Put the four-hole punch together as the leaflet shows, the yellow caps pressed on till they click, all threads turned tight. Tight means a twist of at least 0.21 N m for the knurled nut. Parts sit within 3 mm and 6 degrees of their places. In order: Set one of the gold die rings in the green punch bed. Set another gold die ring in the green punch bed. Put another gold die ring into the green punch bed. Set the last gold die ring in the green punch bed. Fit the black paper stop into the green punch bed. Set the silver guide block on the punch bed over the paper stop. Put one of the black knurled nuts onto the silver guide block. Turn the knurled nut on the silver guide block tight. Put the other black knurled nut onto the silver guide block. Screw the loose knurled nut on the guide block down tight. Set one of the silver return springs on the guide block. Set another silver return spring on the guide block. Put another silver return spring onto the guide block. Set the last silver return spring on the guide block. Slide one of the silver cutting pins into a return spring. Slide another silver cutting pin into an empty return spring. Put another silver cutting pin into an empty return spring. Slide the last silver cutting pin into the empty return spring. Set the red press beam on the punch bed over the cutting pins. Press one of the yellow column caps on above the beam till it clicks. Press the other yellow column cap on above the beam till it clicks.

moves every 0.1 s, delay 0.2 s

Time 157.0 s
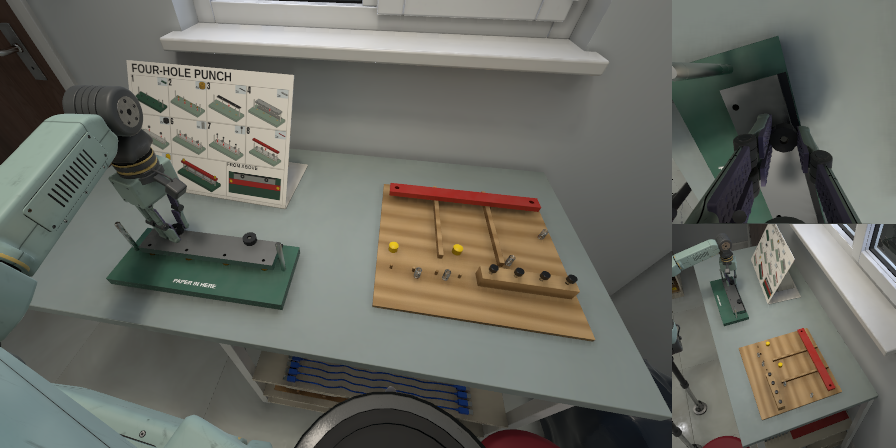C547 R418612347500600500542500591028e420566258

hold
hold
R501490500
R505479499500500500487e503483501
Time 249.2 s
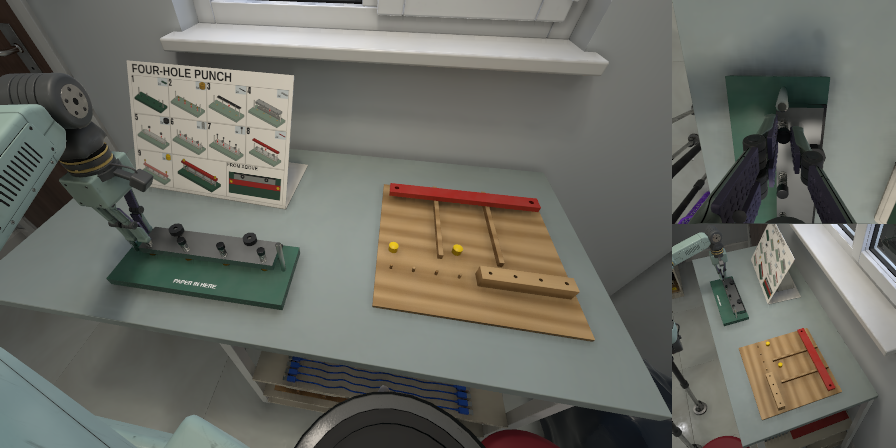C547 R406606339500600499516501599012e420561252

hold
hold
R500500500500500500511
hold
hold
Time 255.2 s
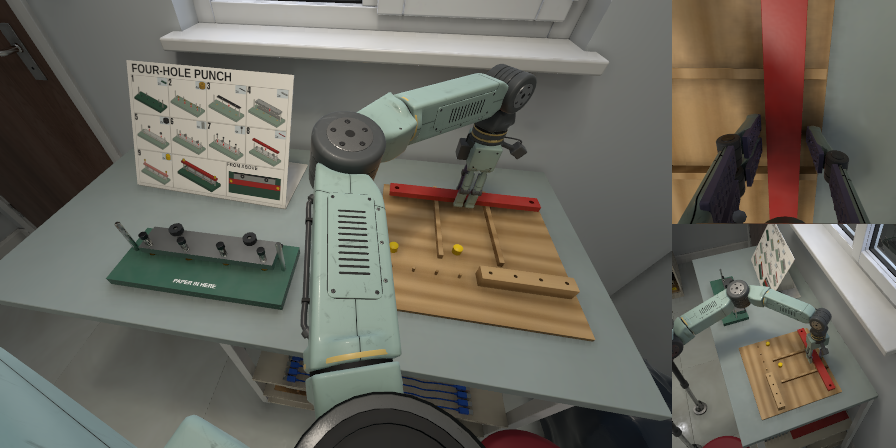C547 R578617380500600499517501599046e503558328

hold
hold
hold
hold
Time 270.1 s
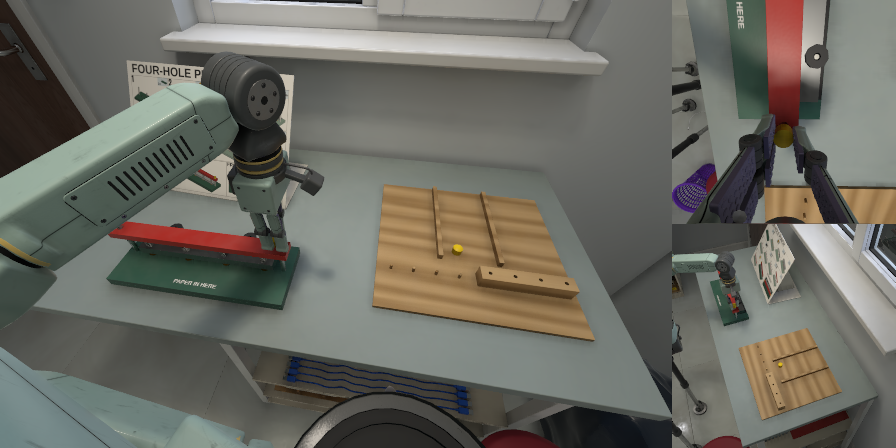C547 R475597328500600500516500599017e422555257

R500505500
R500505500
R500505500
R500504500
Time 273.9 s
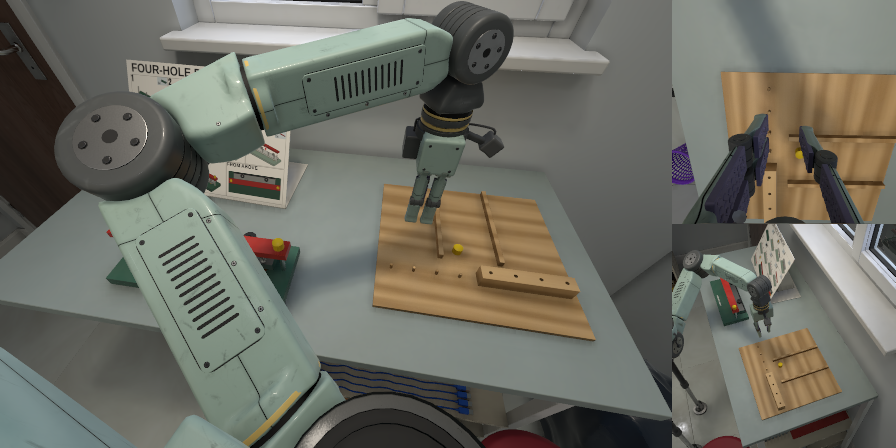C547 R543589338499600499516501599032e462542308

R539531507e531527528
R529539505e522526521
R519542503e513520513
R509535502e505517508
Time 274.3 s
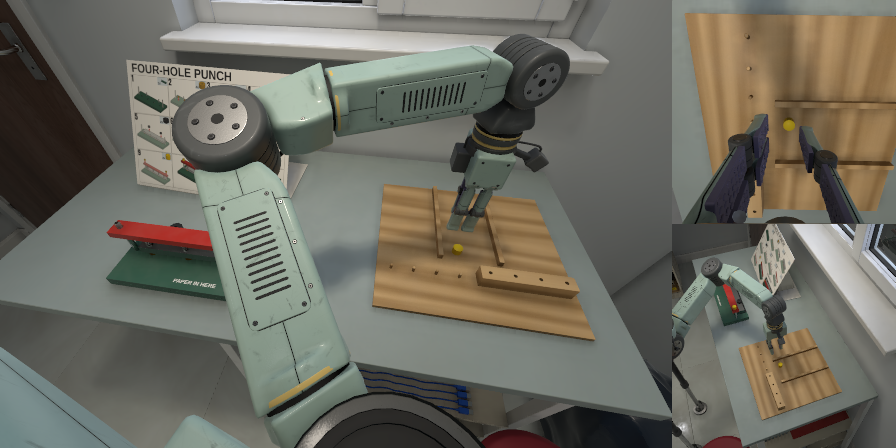C547 R561600341499600499516501599032e476550320

R503524501
R499512500
R499504500
hold
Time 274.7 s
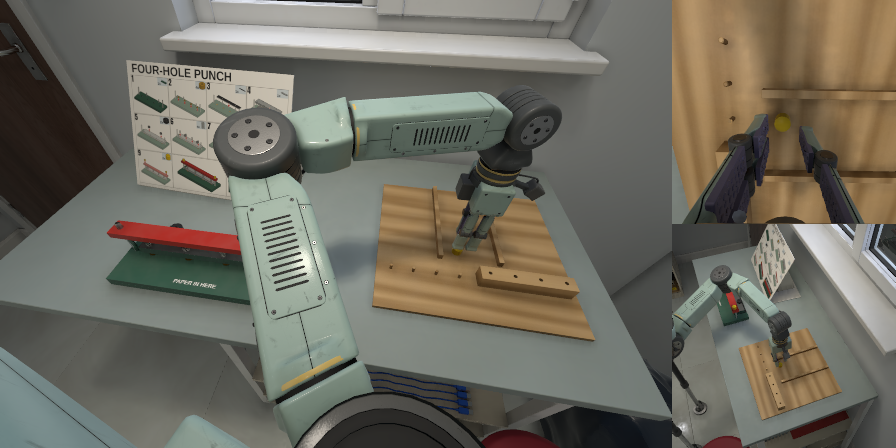C547 R565614341500600500516500599032e477555322

hold
hold
R500505500
R500510499
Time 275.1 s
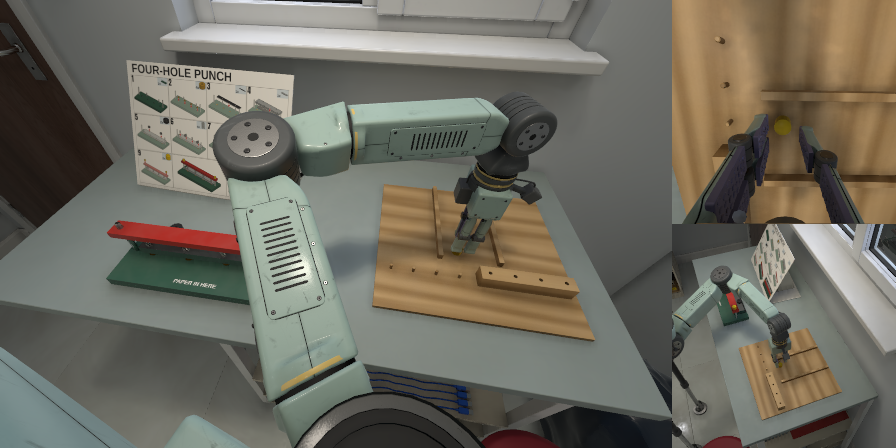C547 R565614341500600500516500599032e477555322

R500514499
R499514500
R500510500
R500505500
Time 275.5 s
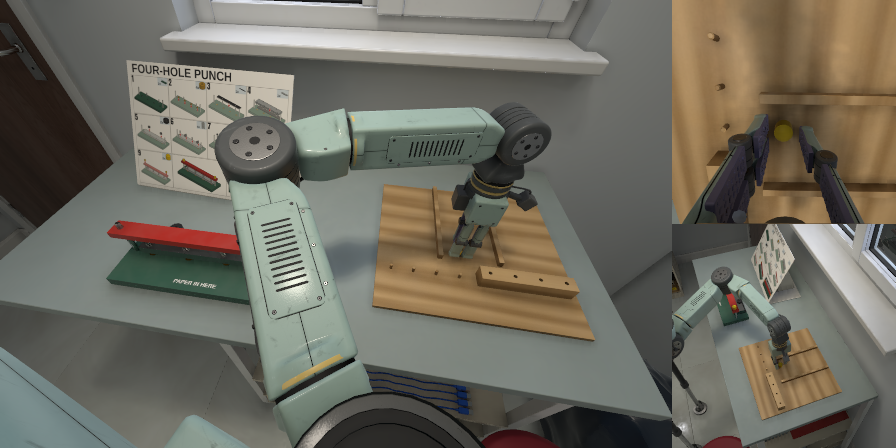C547 R565619341500600500516500599032e477558323

R500502499
hold
hold
R500500500500499500478
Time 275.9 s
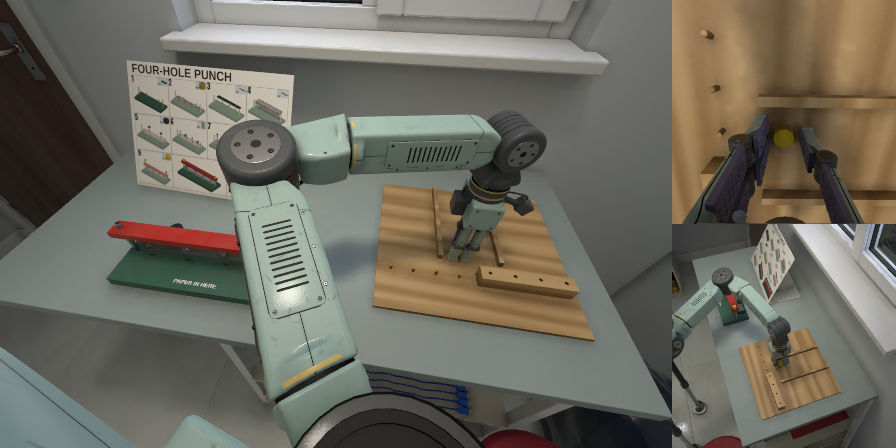C547 R565621341500600500516500599032e476558323

hold
hold
hold
hold
hold
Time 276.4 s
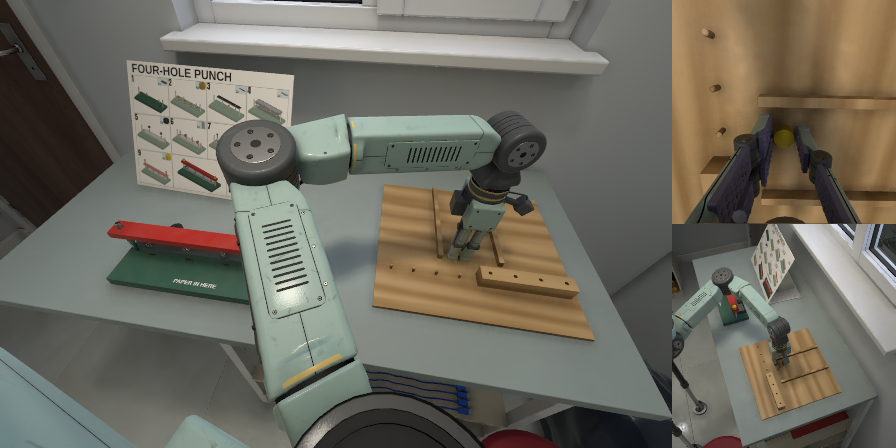C547 R565621341500600500515500599018e476558323

hold
hold
hold
hold
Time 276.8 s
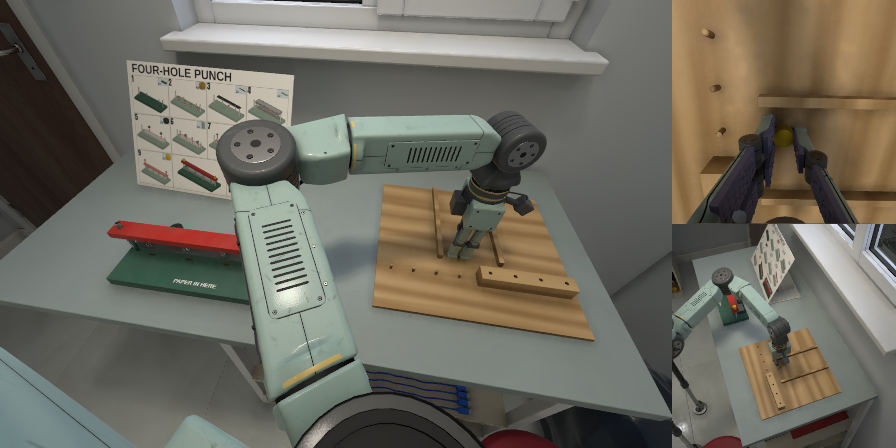C547 R565621341500600500515500599018e476558323

R499490500
R498478500
R490465501
R481458500
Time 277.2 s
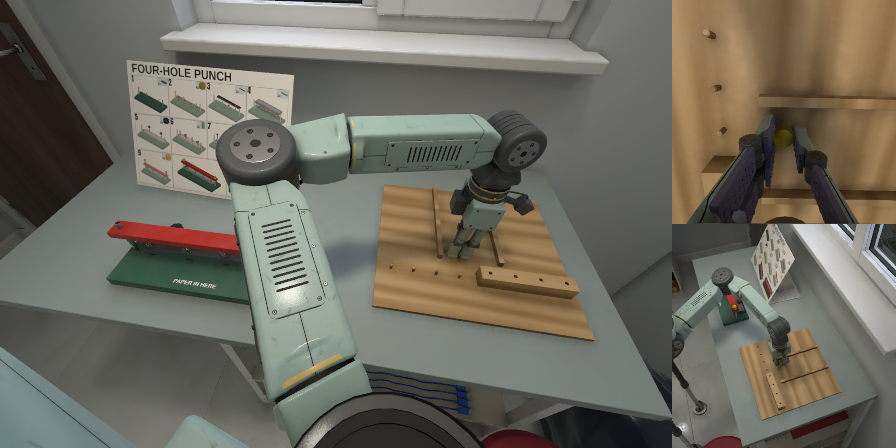C547 R565616341500600500515500599017e476556322

R470460500
R461466500
R454472500
R451479500
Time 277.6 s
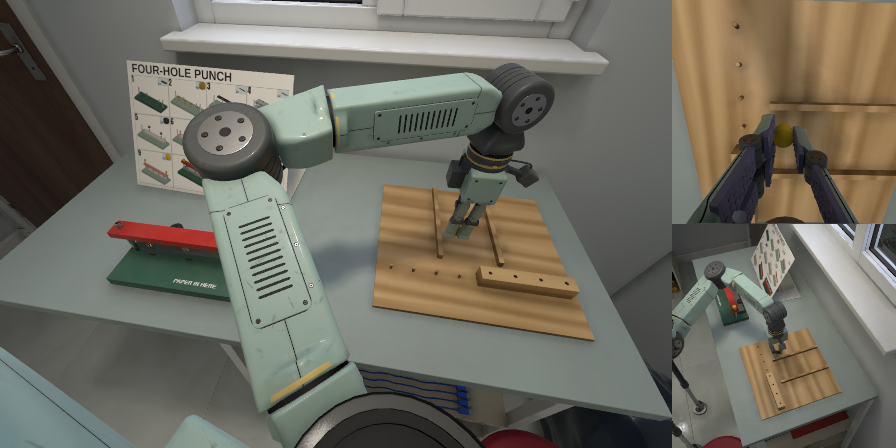C547 R555601341500600501515499599017e466549315

R449484500
R446487500
R446490499
R446492499
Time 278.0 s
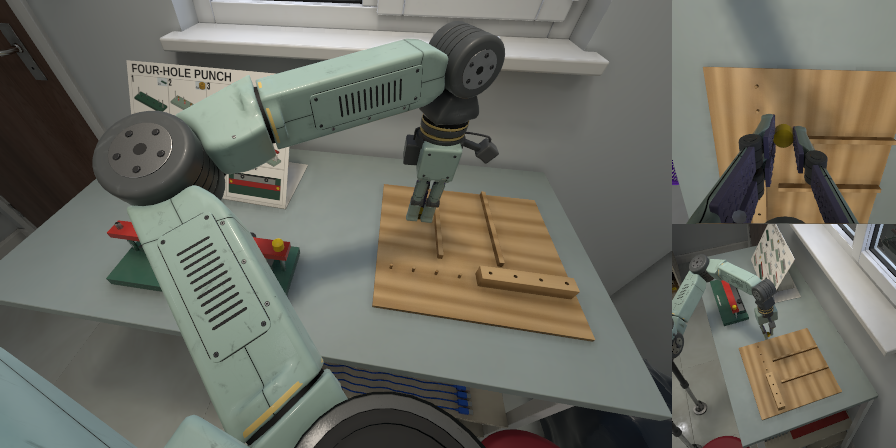C547 R533592341501600501515499599018e450549303

R445494500e471500465
R445496500e474494461
R446497499e477499464
R446498500e480503467
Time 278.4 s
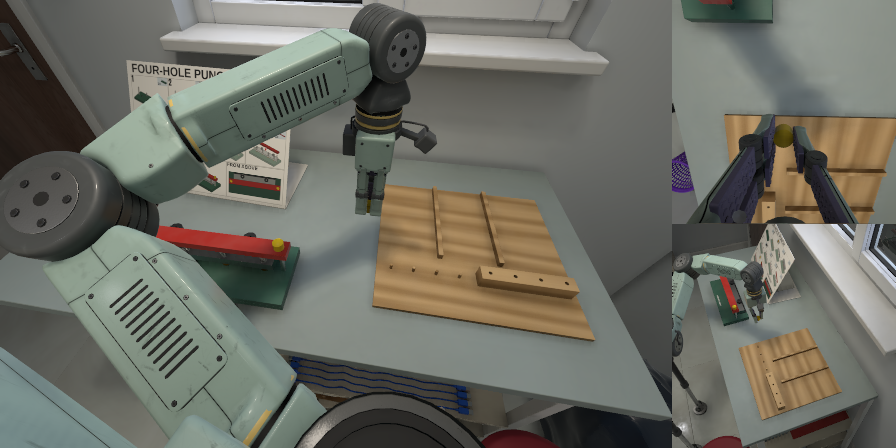C547 R509588341501600500515500599018e437550288

R446499500e484495464
R445500500e486496465
R446499499e488502471
R446500500e491499472
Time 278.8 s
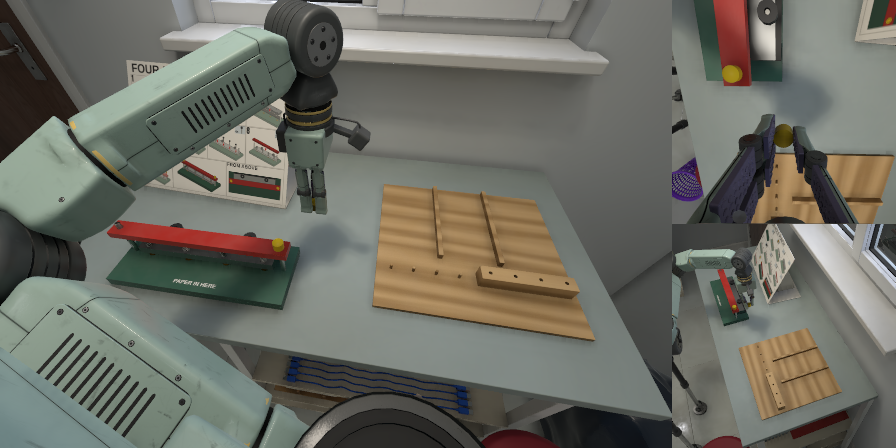C547 R485587341500600500515500599018e428550272

R447500500e494493472
R446500499e495497476
R445501500
R446502500
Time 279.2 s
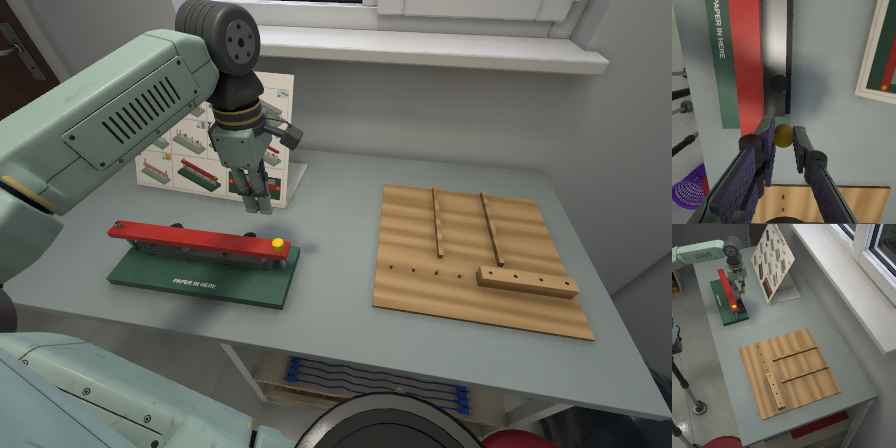C547 R461587341500600500515500599018e425549260

R447501500
R447501499e499497490
R446503500500500501500e501492491
R447503500e501495496
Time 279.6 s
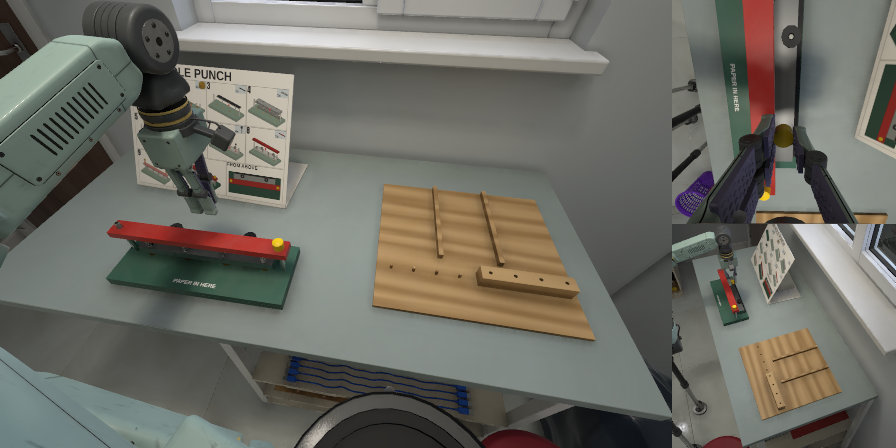C547 R434588340501600500515500599018e423551254

R446503500
R446505500
R451508500
R455510500
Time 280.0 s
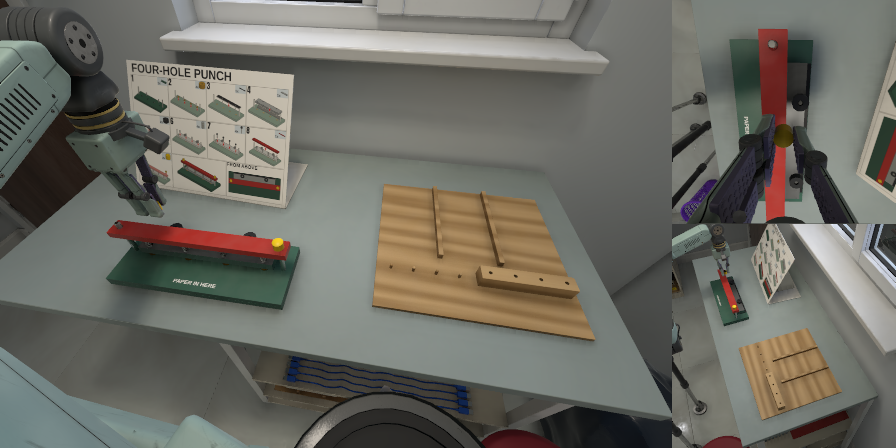C547 R414589340501600500515500599018e423551254

R471512501
R485513501
R496508501
R500503501
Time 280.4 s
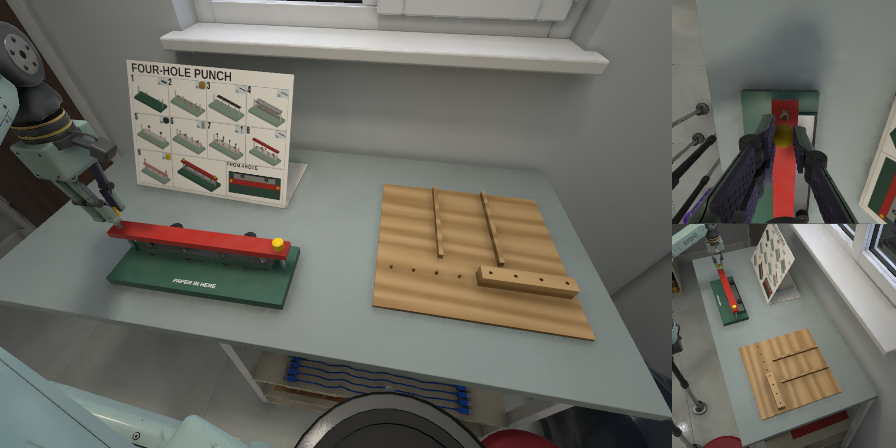C547 R397593340501600500515500599018e422555256

hold
hold
hold
R500501500
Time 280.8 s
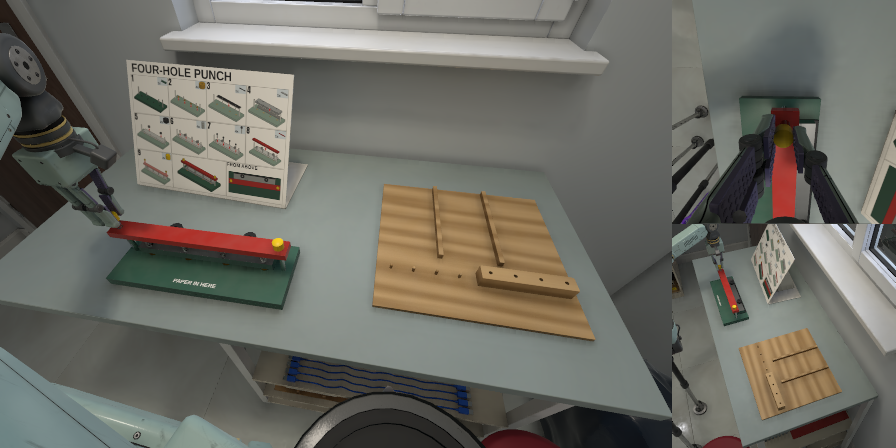C547 R397595340500600500515500599018e422555256

R500503501
R500504501
R500505501
R500505500
R500505500
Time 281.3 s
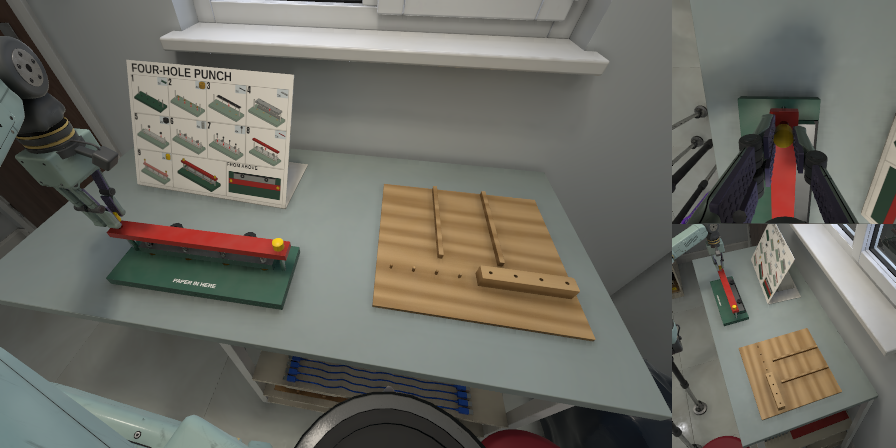C547 R397596340500600500515500599018e422556256

R500505500
R500505500
R500505500
R500504500
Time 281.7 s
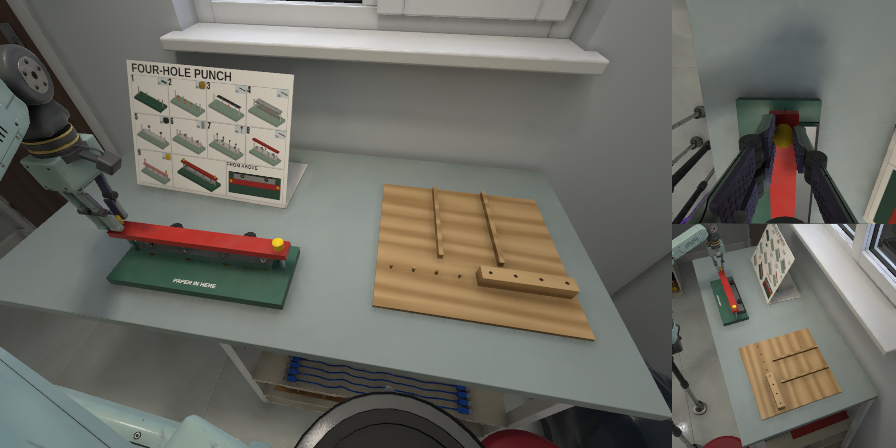C547 R397598340500600500515500599018e422557256

R500504500
R500506500
R500507500
hold
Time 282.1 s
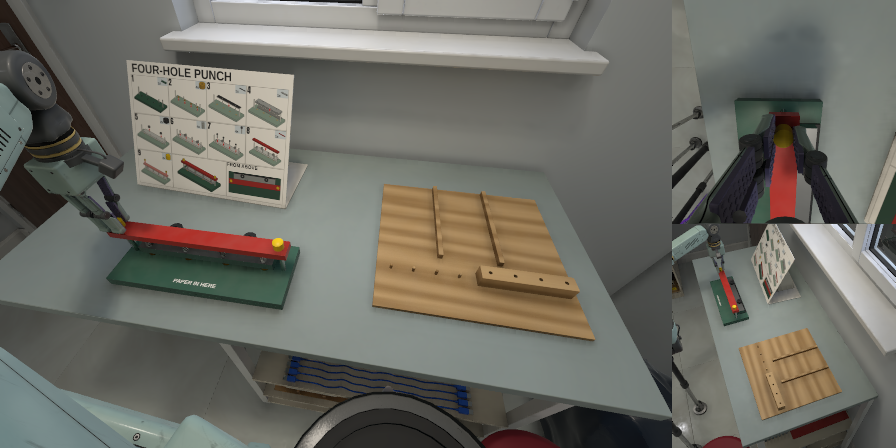C547 R397599341500600500515500599017e421557256

hold
R500502500
R500498500
R500497500
hold
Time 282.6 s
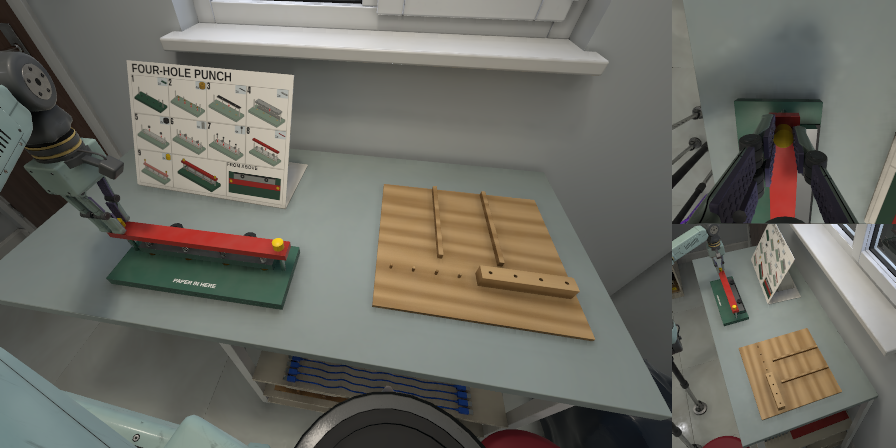C547 R397599340500600500515500599017e421557255

hold
R500498500500501500511
R500500500
hold
hold
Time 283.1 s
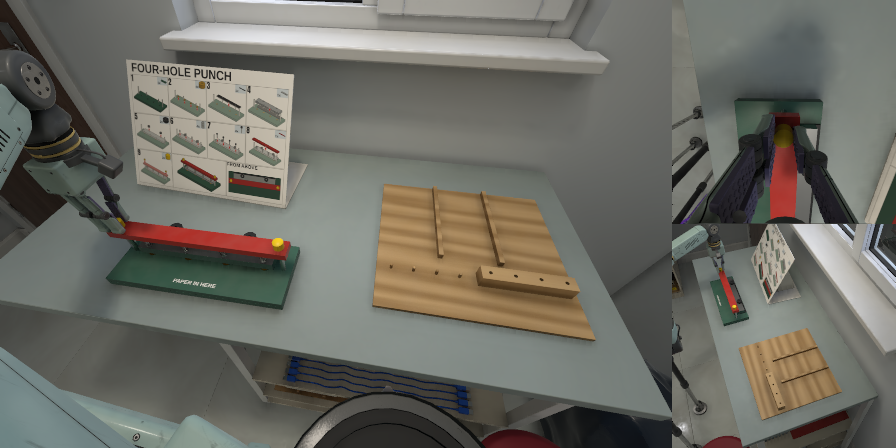C547 R397599340500600500516500599022e421557255

hold
hold
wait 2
R500491500
R500480500500500500540
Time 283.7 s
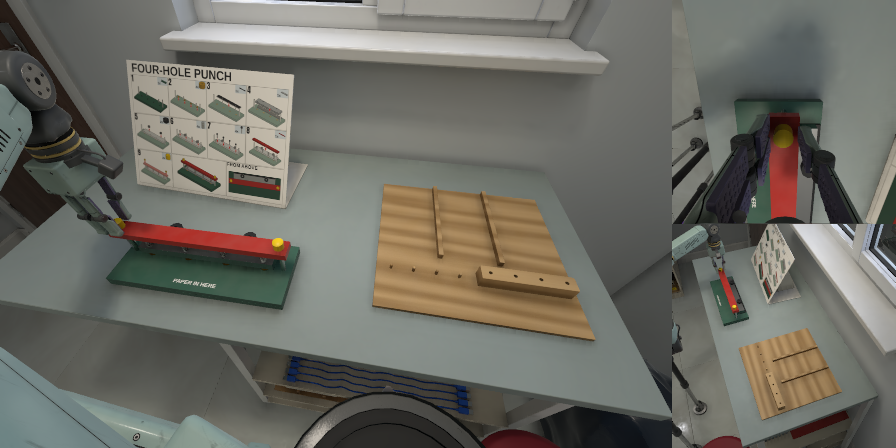C547 R397599340500600500516500599029e421557256

R500467497500500500540
R499460492499500500540
R497458482500500500540
R496463471500500500540
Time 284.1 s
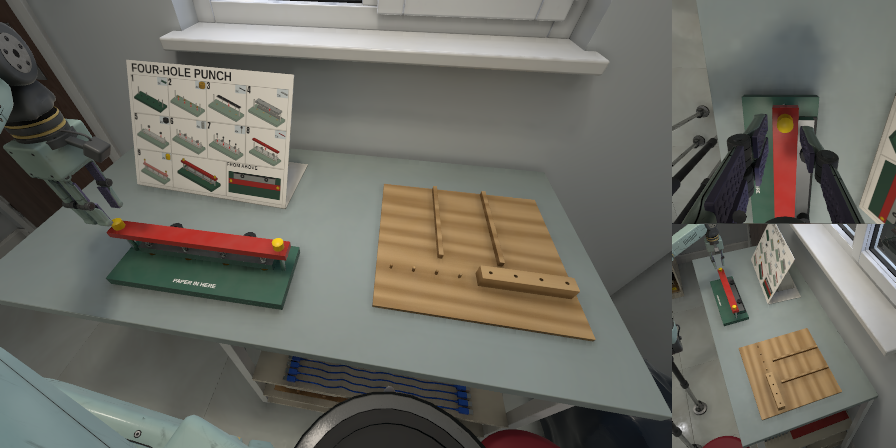C547 R397587339500600500516500599041e424551257

R494475463500500500540
R493486460499500500540e497500469
R495495469499500499533e495509477
R498499485e497508489
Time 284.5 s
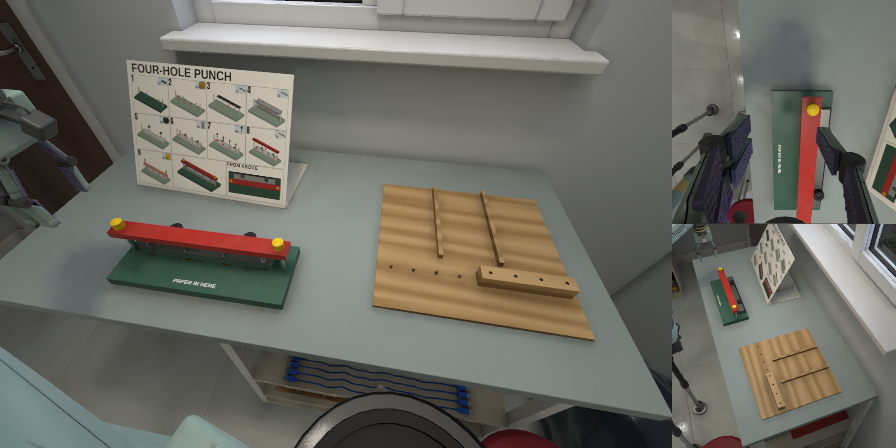C547 R394575324499600500516500599076e424547245

Re499504498
R500500500
hold
hold
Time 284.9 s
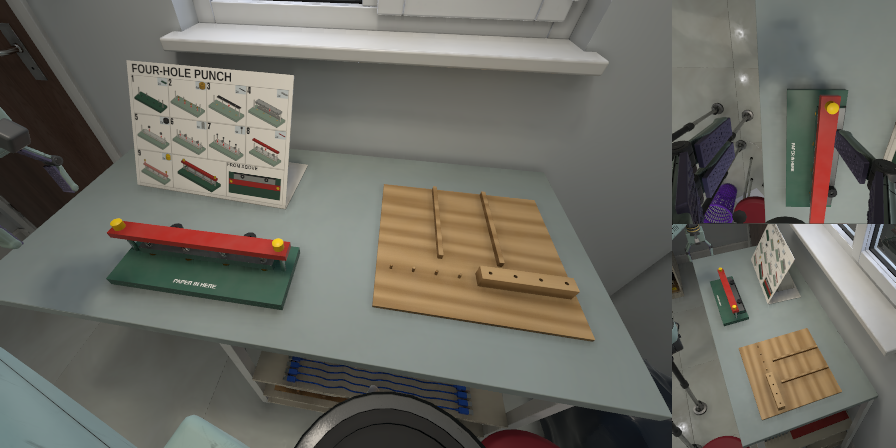C547 R394575320500600499516500599100e423549243

hold
hold
hold
hold
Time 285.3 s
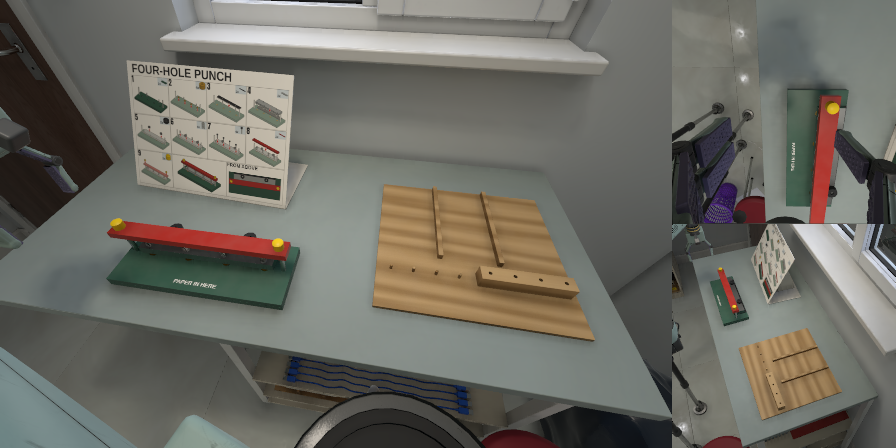C547 R394575320500600499516501599100e423549243

hold
hold
hold
hold
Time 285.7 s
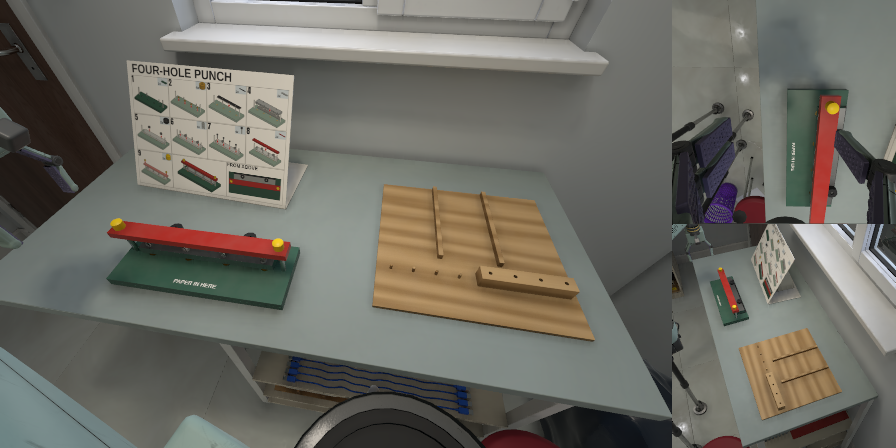C547 R394575320500600499516501599100e423549243

done
